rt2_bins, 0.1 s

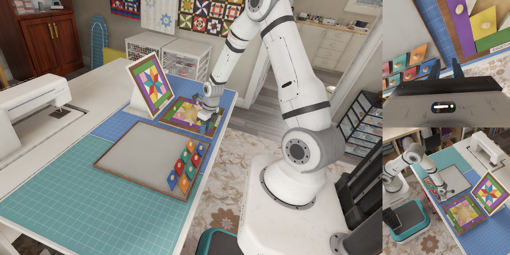R 385 -307 66, 1 0 -100, -34 -94 0, 28. Base. Camera 270 488 662, 18 -78 -59, -94 -31 12

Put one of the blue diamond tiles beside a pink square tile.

0 126 143 127 128 129 129 189 128 128 128
